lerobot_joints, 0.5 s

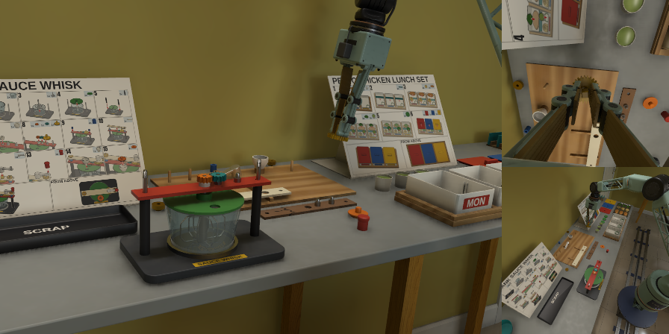R joints 112 42 73 11 69 67, -252 -853 1018, 18 -2 -98, 5 100 -1, 17. Torso joints 22. Base. Camera 651 259 1303, -48 -83 -28, -87 48 6
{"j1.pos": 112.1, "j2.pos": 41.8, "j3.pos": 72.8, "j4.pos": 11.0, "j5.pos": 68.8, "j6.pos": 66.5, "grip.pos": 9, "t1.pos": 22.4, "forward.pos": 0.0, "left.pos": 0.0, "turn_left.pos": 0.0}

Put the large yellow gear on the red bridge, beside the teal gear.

{"j1.pos": 104.7, "j2.pos": 31.3, "j3.pos": 89.1, "j4.pos": 8.5, "j5.pos": 61.3, "j6.pos": 76.7, "grip.pos": 0, "t1.pos": 22.4, "forward.pos": 0.1, "left.pos": -0.1, "turn_left.pos": 0.0}
